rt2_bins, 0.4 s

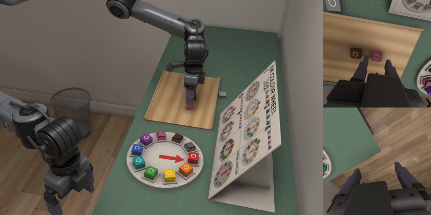R 349 -258 957, 0 0 -100, 0 -100 0, 94. L 321 399 857, 0 0 -100, 31 -95 0, 46. Base. Camera 790 -589 1641, -41 68 -61, 85 53 2

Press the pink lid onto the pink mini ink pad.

0 128 128 128 128 128 128 0 128 128 114 128 128 128 129 128 128 128
